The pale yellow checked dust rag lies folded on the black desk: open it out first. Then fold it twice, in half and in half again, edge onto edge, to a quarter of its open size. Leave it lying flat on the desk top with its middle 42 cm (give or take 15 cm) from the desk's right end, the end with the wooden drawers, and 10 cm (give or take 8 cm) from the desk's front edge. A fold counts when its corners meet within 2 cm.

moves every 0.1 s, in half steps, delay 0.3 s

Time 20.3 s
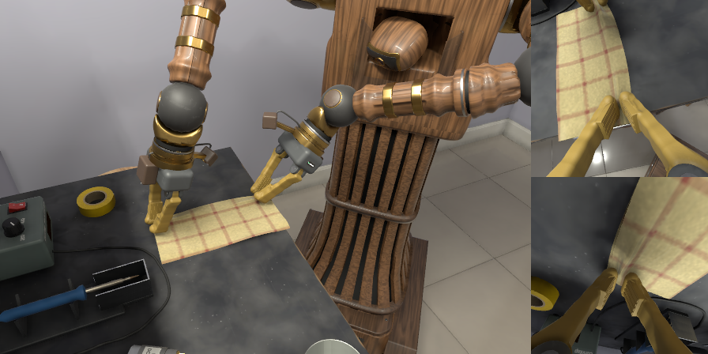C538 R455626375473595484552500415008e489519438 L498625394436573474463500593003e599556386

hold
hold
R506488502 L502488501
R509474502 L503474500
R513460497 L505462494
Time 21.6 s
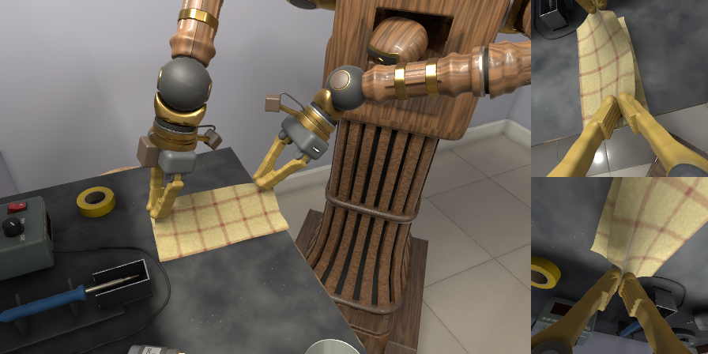C538 R458615372473595483552500415001e490513440 L499614390436573474463500593000e602548385

hold
R502498504
hold
hold
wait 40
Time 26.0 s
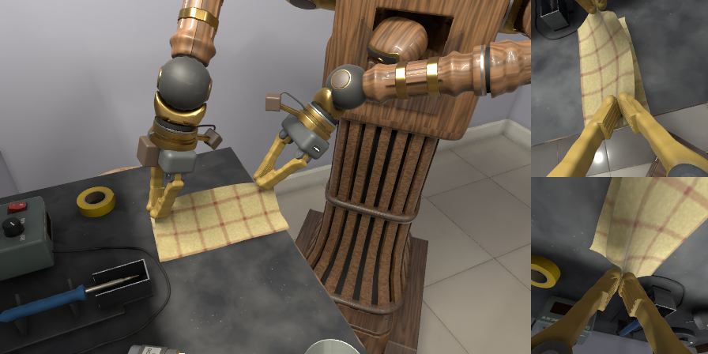C538 R458615371473595483552500415001e490513441 L499614390436573474463500593000e602547385

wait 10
R506482492497496503500 L506484492
R512464479495494506500 L511466480
R519440464492490509500e514512486 L519442464
R525424453491490514500e520508485 L524428455
R530414444490488515500e524510480 L527418445
R532410436487486516500e527514476 L530414437
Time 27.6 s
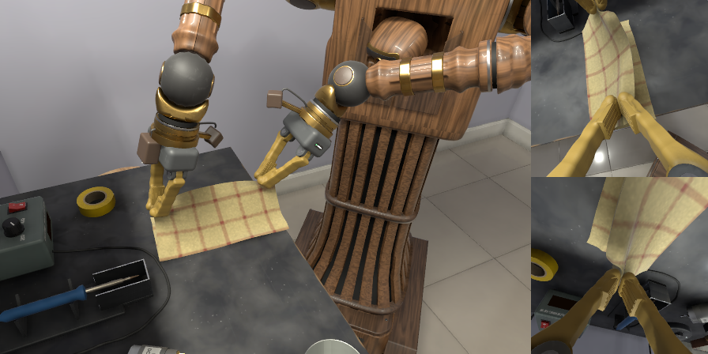C538 R459612369472594481554499416001e492512441 L500611387436573474463500593000e603546385

R535412431487486516500 L534414430
R536414427487486516500 L535416425
R537418422487486516500 L536420424
R538424418489484514500 L539426421
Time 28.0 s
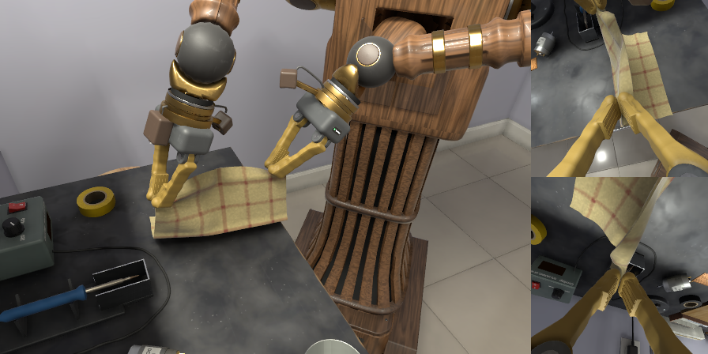C538 R463597358466590473561499420001e497508441 L504597377436573474463500593000e611536383

R539432421489486514500 L540434422
R538440425489486514500 L539442423
R532452438491490511500 L533452437
R525464453 L526466452
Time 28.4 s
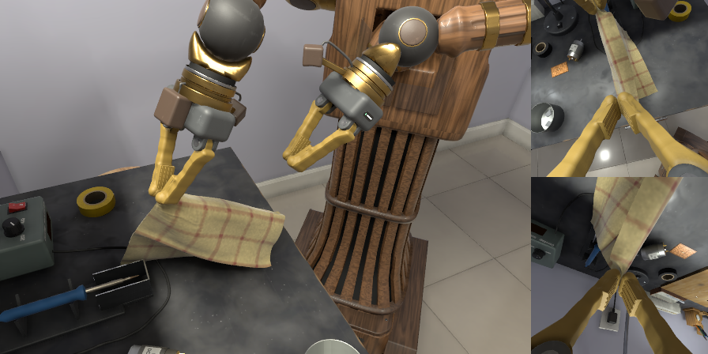C538 R470582342460584463568500427001e505509437 L511582361436573474463500593000e622529382

R515480476 L514480473
R508490493497498500500
hold
hold
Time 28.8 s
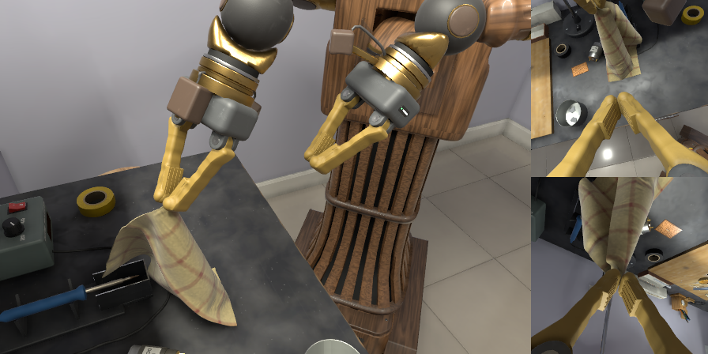C538 R475575331458581459571501430001e509515432 L516575351436573475463500593000e626529382

hold
hold
hold
hold
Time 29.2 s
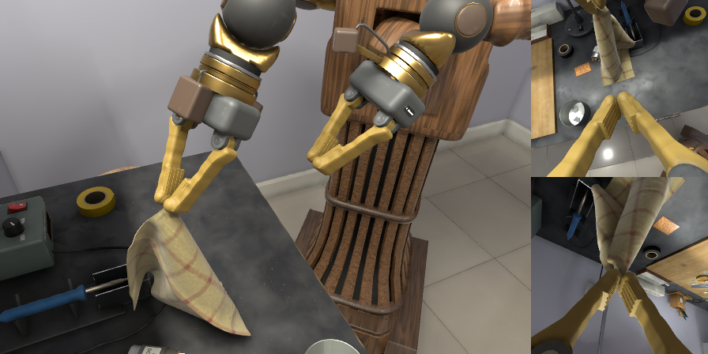C538 R475575331459581458571500430001e509515432 L516575350436573474463500593000e627529382

L502496504
hold
hold
hold
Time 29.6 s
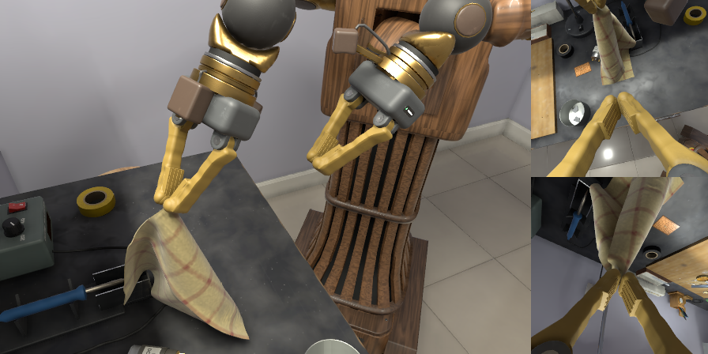C538 R475575331459581458571500430001e509515432 L516575350436573474463500593000e626529382

hold
hold
hold
hold
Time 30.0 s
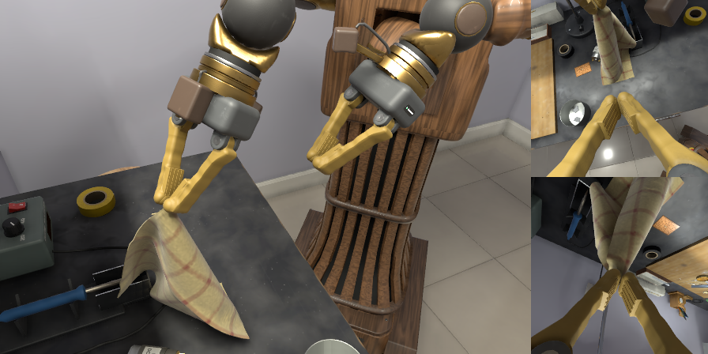C538 R475575331459581458571500430001e509515432 L516574350436573474463500593000e626529382

hold
hold
hold
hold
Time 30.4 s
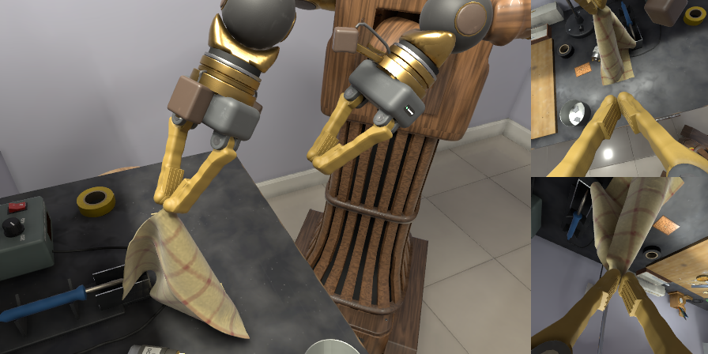C538 R475575331459581458571500430001e509515432 L516574350436573474463500593000e626529382

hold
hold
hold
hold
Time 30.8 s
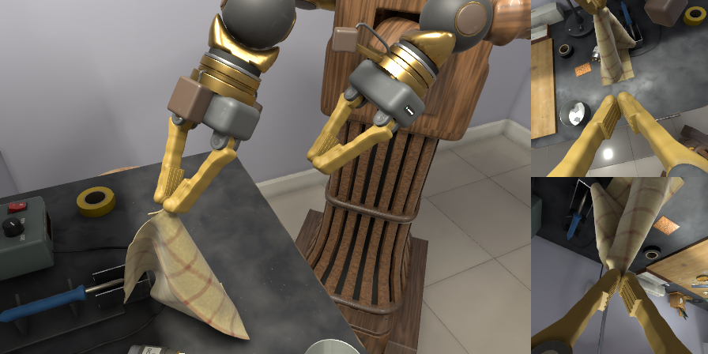C538 R475575331459581458571500430001e509515432 L516574350436573474463500593000e626529382

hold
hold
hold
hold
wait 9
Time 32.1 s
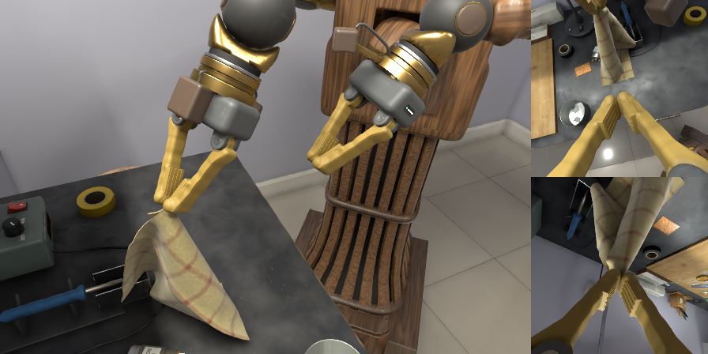C538 R475575331459581458571500430001e509515432 L516574350436573474463500593000e626529382

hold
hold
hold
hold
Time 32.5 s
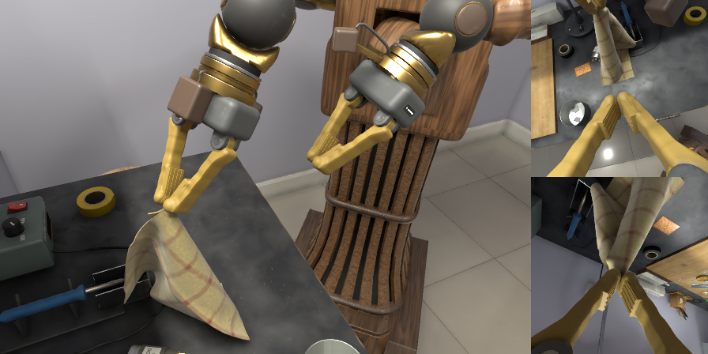C538 R475575331459581458571500430001e509515432 L516574350436573474463500593000e626529382

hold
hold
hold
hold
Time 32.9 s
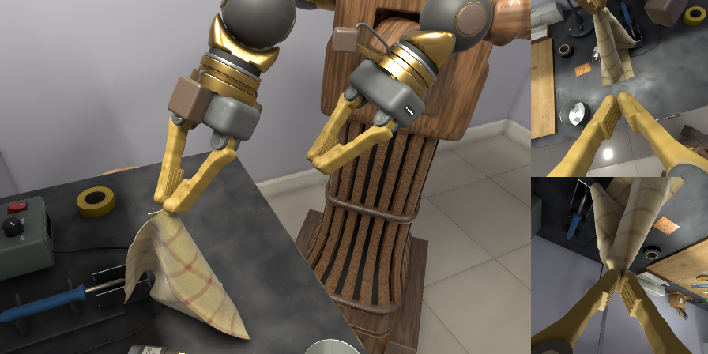C538 R475575331459581458571500430001e509515432 L516574350436573474463500593000e626529382

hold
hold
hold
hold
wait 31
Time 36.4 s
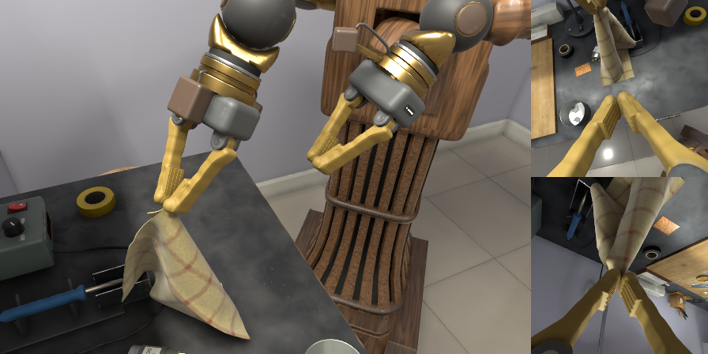C538 R475575331459581458571500430001e509515432 L516574350436573474463500593000e626529382

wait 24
R506482512500502500500 L501506511497496503536
R507466516501506498500 L502514520494492508500
R512446523501508498500 L502524530490488512500
R517438527501510498500 L504530537489484517500
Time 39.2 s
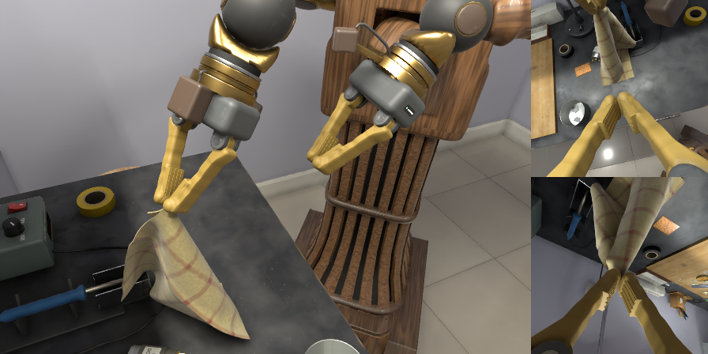C538 R475575331458581458571500430001e509515432 L516574350436573474463500593000e626529382

R524434535503510497500 L503536544488482518500
R527436540503512497500 L503540547488480521500
R531440548503512497500 L504542549487480523500
R532446552503512497500 L502540548485478524500
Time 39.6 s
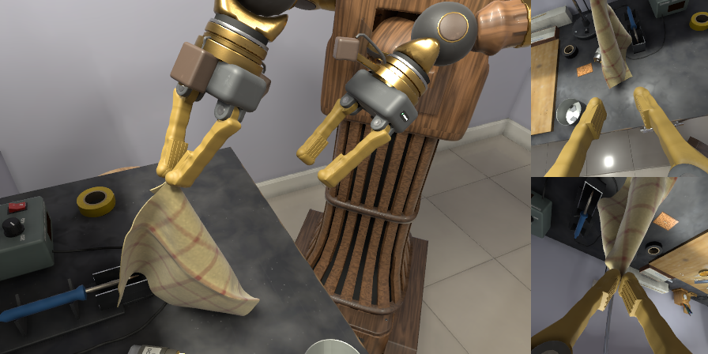C538 R477564334457582461567500426001e511511434 L516580355433565464454502589036e628528382

R534456556503512497500 L502538548484478526500
R536466557503512497500e506492505 L501536547484478526500
R536476555503510497500e505494504 L502536545484480523500
R531482551503508497500 L502532542486482520500
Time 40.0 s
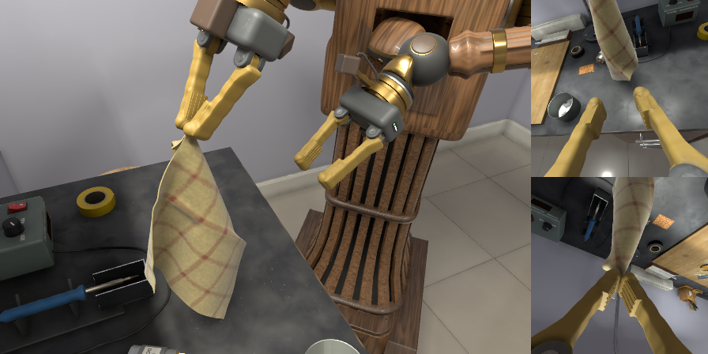C538 R482556340456583465562500422001e514504438 L517586362431553452444503583036e628535380

R526486544503508497500 L502528535489484517500
R523490539 L503520528491488514500
R517494527503504500500 L502512517
hold
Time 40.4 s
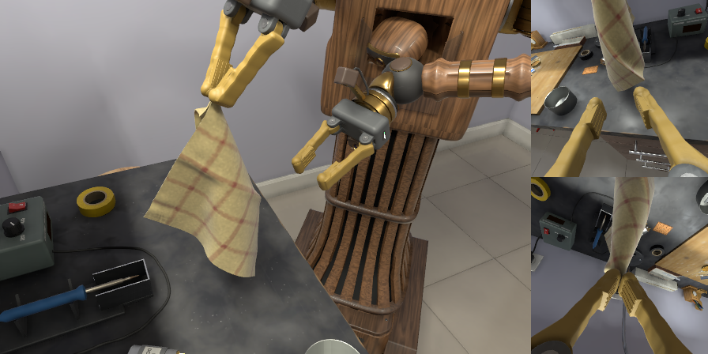C538 R487551349456584469557500418001e517496445 L517593369431539439434501575036e623548378

hold
hold
hold
hold
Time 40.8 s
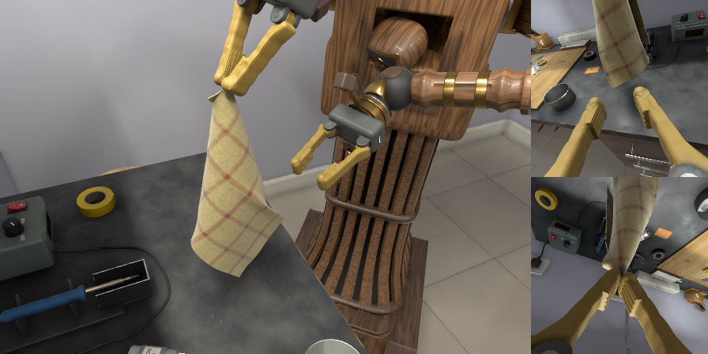C538 R490551353456585471556500417001e519493448 L517595372432534435431500573036e620554379

hold
hold
hold
hold
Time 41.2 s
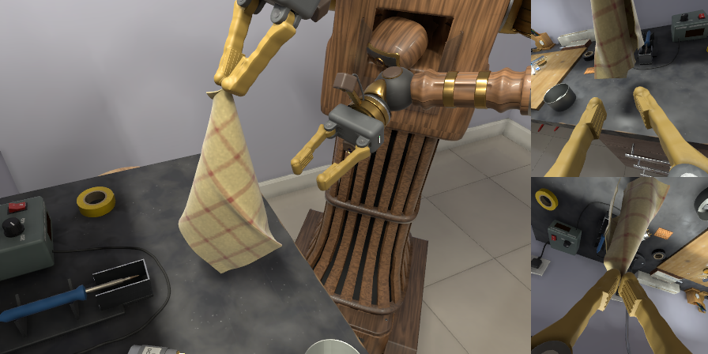C538 R490551353456585471555501417001e519493448 L517595372432534435431500573036e620554379

hold
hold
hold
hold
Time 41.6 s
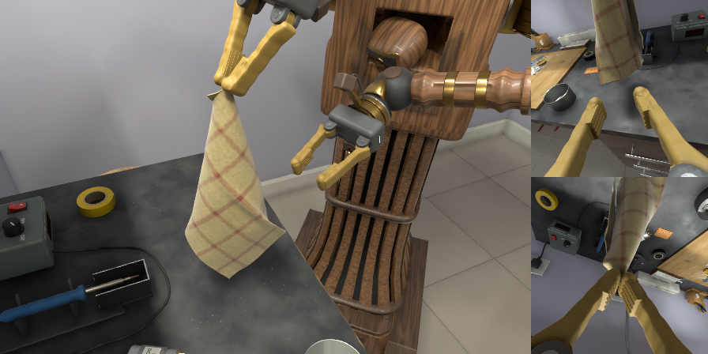C538 R490551353456585471555501417001e519493448 L517595372432534435431500573036e620554379

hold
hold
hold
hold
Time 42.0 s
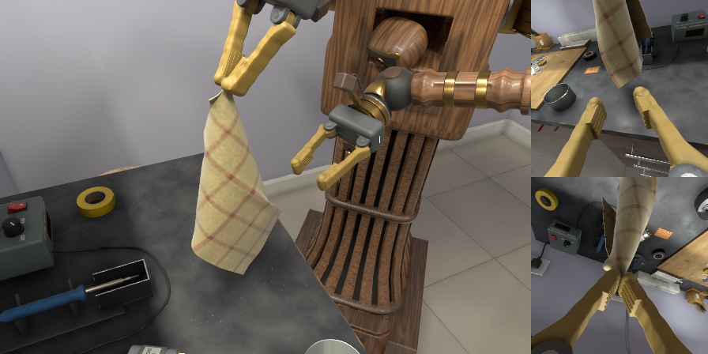C538 R490551353456585471555501417001e519493448 L517595372432534435431500573036e620554379

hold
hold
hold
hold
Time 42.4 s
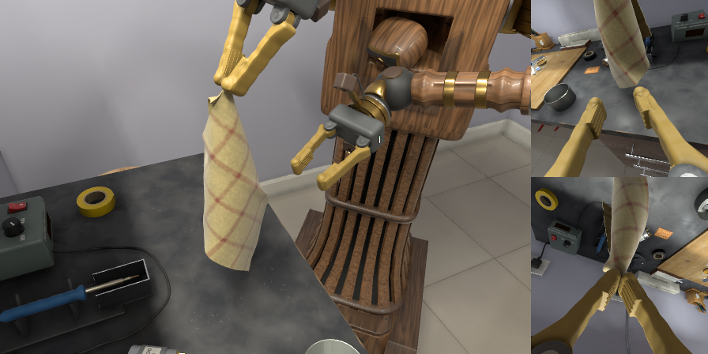C538 R490551353456585471555501417001e519493448 L517595372432534435431500573036e620554379

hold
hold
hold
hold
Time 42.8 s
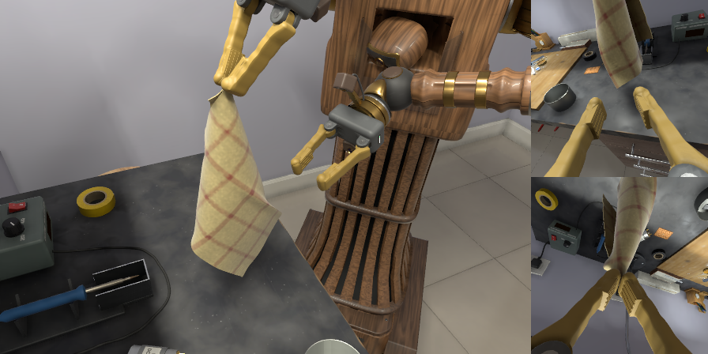C538 R490551353456585471555501417001e519493448 L517595372432534435431500573036e620554379

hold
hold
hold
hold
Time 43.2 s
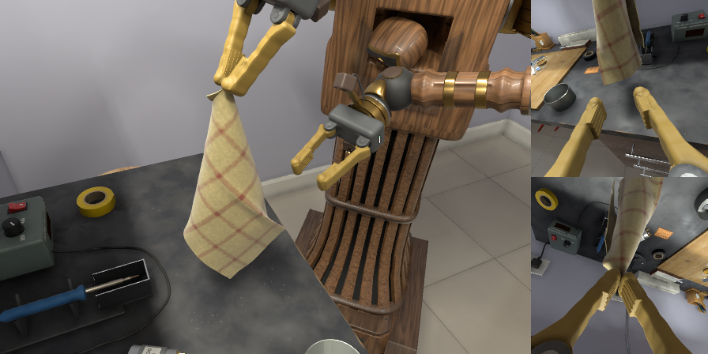C538 R490551353456585471555501417001e519493448 L517595372432534435431500573036e620554379

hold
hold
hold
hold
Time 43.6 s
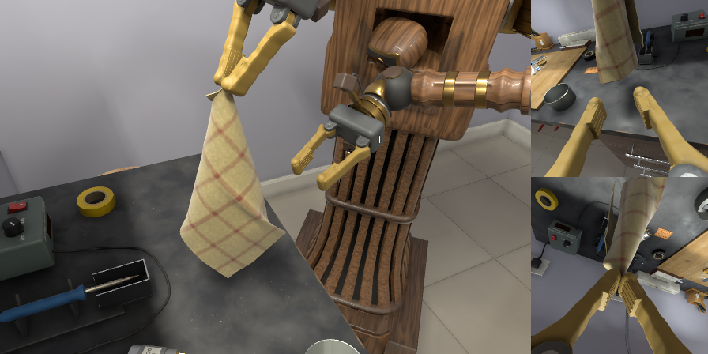C538 R490551353456585471555501417001e519493448 L517595372432534435431500573036e620554379

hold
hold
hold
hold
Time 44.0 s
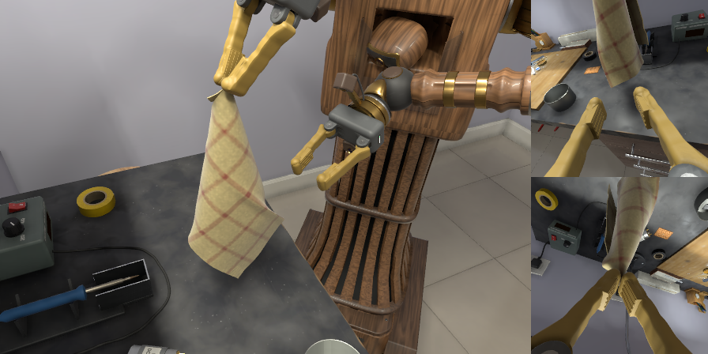C538 R490551353456585471555501417001e519493448 L517595372432534435431500573036e620554379

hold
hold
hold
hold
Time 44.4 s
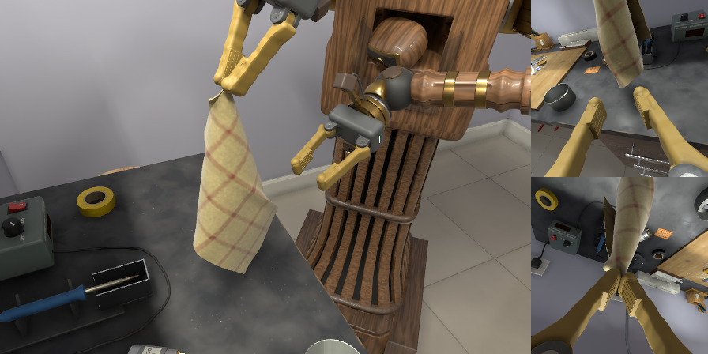C538 R490551353456585471555501417001e519493448 L517595372432534435431500573036e620554379

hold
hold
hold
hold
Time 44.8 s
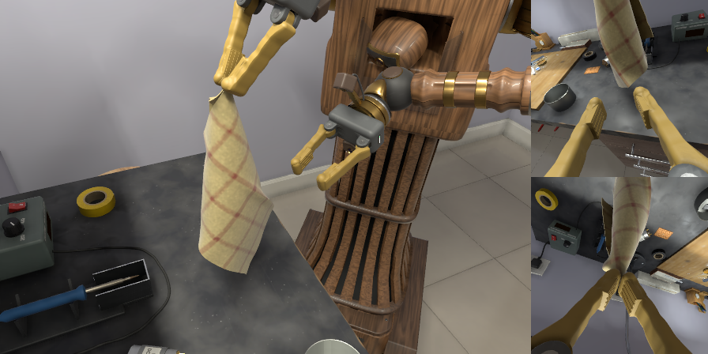C538 R490551353456585471555501417001e519493448 L517595372432534435431500573036e620554379

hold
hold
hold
E502495
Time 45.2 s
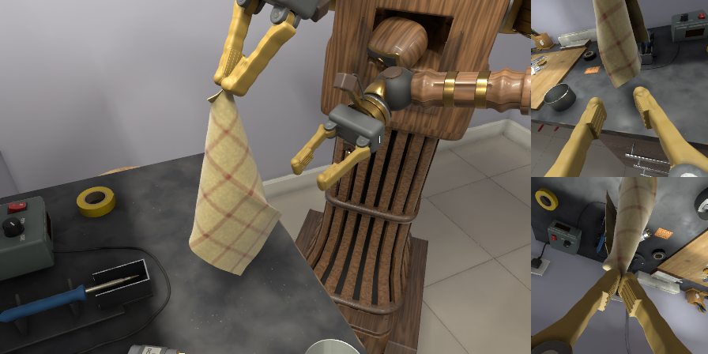C538 R490551353456585471555501417001e519493448 L517595372432534435431500573036e620554379

E511475
E523450
E531433
E529438
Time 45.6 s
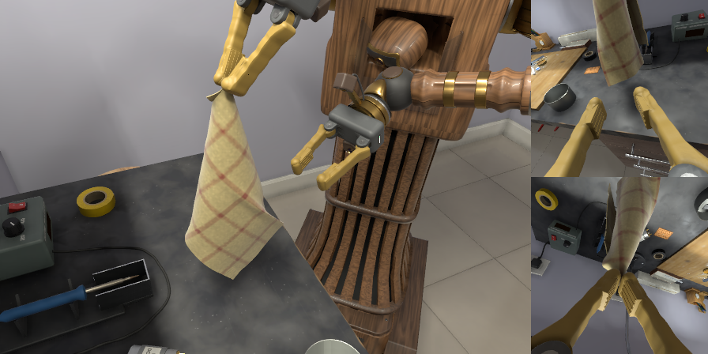C538 R490551353456585471555501417001e519493448 L517595372432534435431500573036e620554379

hold
hold
hold
hold
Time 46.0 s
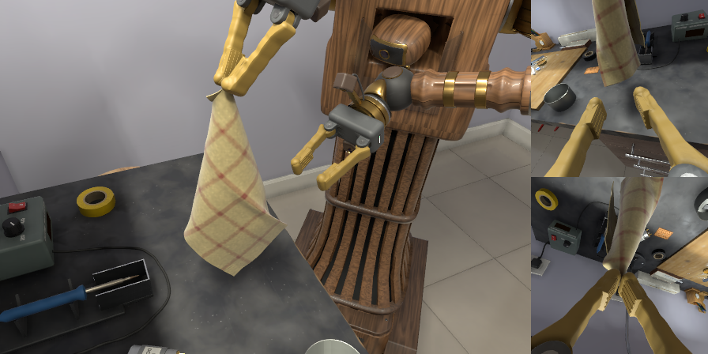C538 R490551353456585471555501417001e519493448 L517595372432534435431500573036e620554379

hold
hold
hold
hold
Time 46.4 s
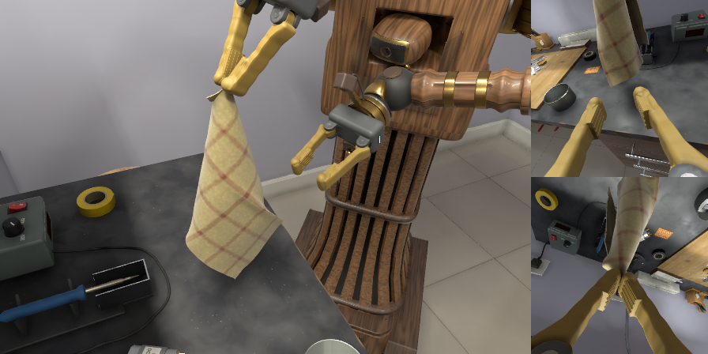C538 R490551353456585471555501417001e519493448 L517595372432534435431500573036e620554379

hold
hold
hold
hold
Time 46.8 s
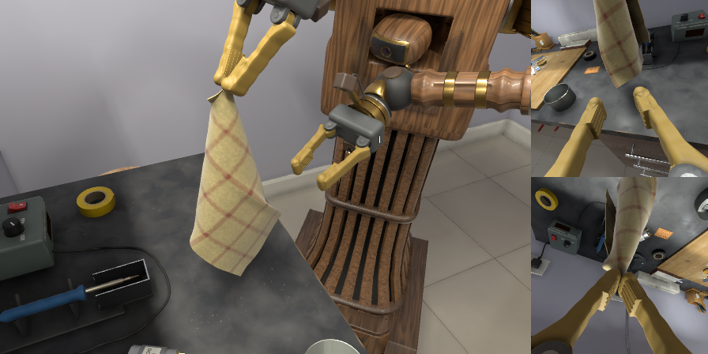C538 R490551353456585471555501417001e519493448 L517595372432534435431500573036e620554379

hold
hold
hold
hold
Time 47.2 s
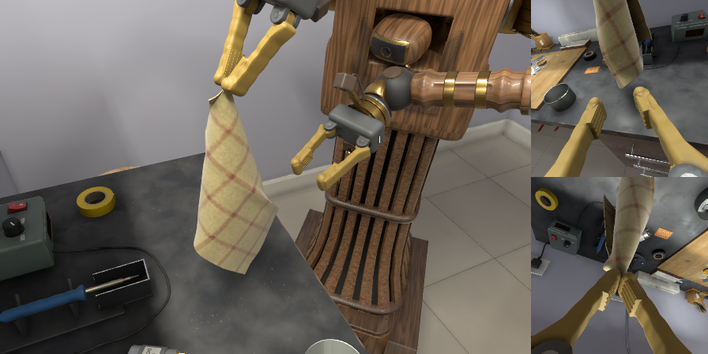C538 R490551353456585471555501417001e519493448 L517595372432534435431500573036e620554379

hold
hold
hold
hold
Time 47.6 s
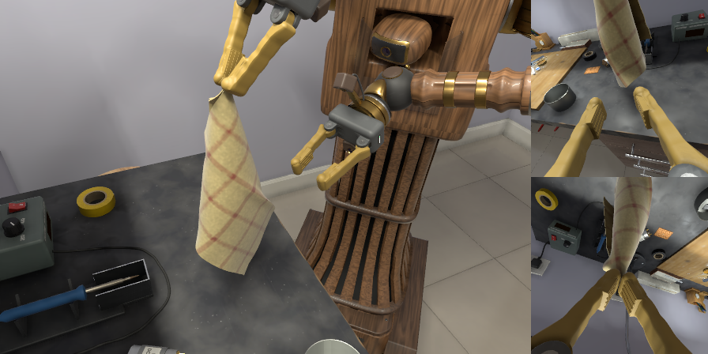C538 R490551353456585471555501417001e519493448 L517595372432534435431500573036e620554379

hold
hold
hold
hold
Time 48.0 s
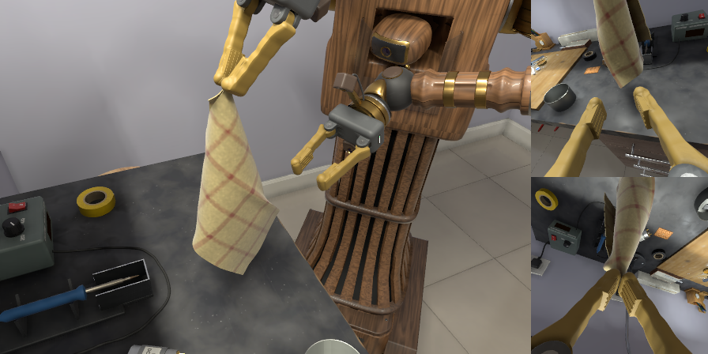C538 R490551353456585471555501417001e519493448 L517595372432534435431500573036e620554379

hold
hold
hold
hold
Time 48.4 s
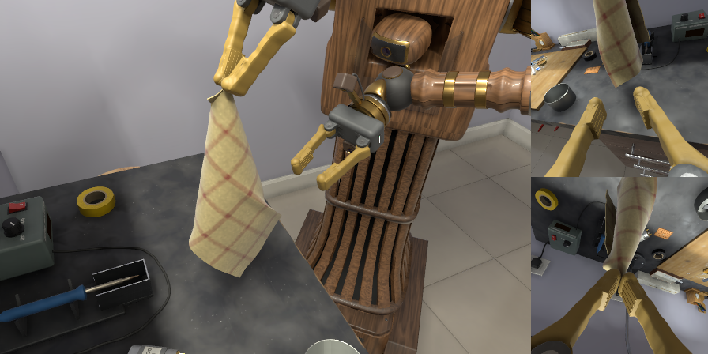C538 R490551353456585471555501417001e519493448 L517595372432534435431500573036e620554379

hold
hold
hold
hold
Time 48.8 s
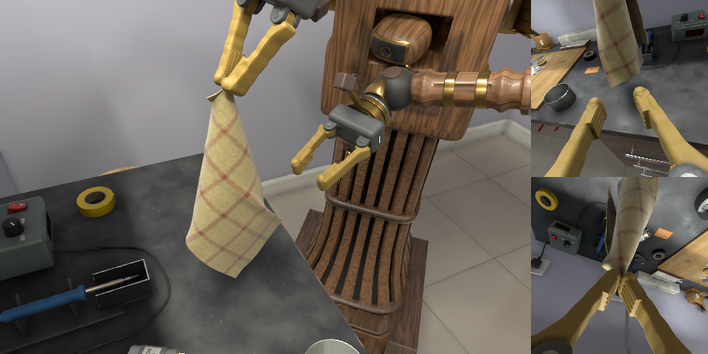C538 R490551353456585471555501417001e519493448 L517595372432534435431500573036e620554379

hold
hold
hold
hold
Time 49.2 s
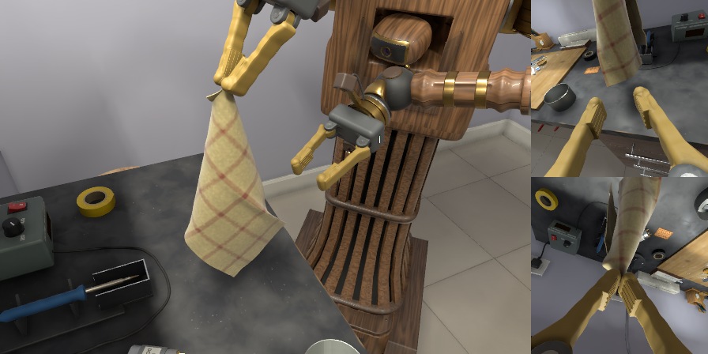C538 R490551353456585471555501417001e519493448 L517595372432534435431500573036e620554379

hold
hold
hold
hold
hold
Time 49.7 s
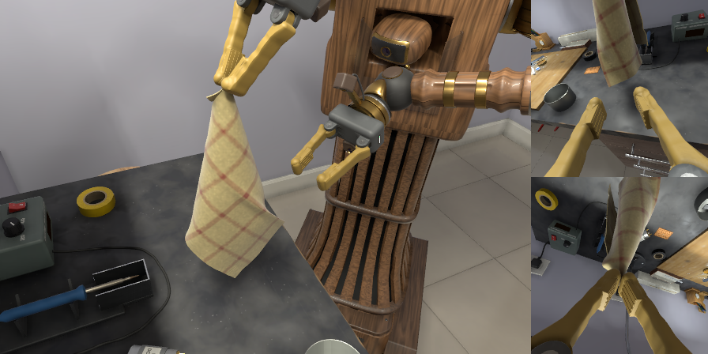C538 R490551353456585471555501417001e519493448 L517595372432534435431500573036e620554379

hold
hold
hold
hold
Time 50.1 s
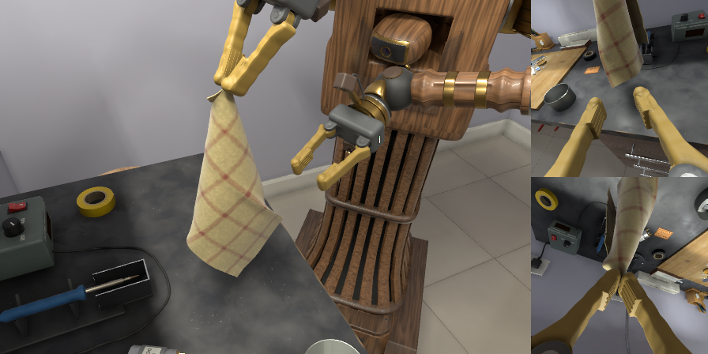C538 R490551353456585471555501417001e519493448 L517595372432534435431500573036e620554379

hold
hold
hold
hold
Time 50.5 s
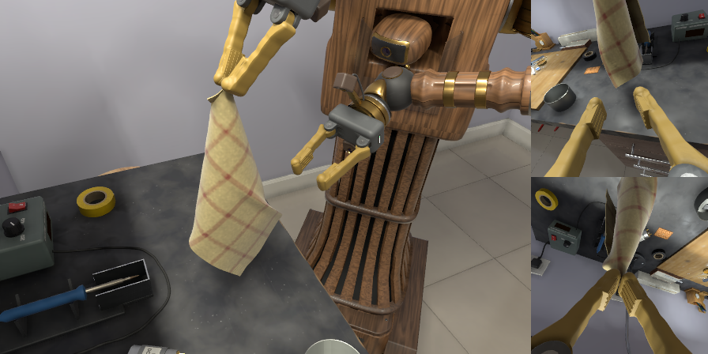C538 R490551353456585471555501417001e519493448 L517595372432534435431500573036e620554379

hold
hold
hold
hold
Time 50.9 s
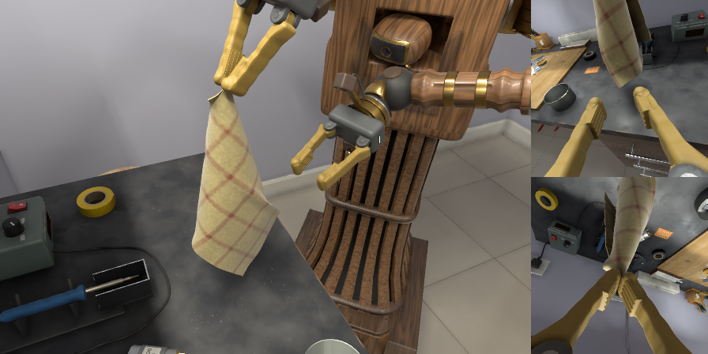C538 R490551353456585471555501417001e519493448 L517595372432534435431500573036e620554379

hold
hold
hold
R501498507496506496500 L501498504500498500500
